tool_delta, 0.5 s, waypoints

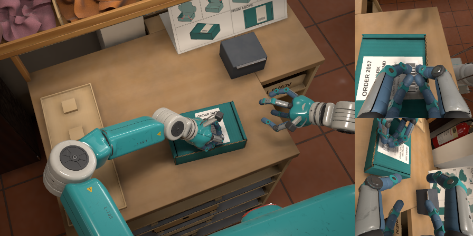R 228 1003 534, -76 50 41, 33 -25 91, 60, tips 0 -36 123, 37 0 123, 0 37 123, -37 0 123. L 86 1091 485, 62 77 16, 70 -45 -55, 9, tips 0 13 123, 14 0 123, 0 -10 121, -10 0 122. Base. Camera 1168, -2 89 45, 100 2 0

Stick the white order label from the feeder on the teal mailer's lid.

R500501501500500500499t500500500i499500500m500500500r500500500 L509505443500500500505t500500500i500500500m500495502r496500502 B500500500
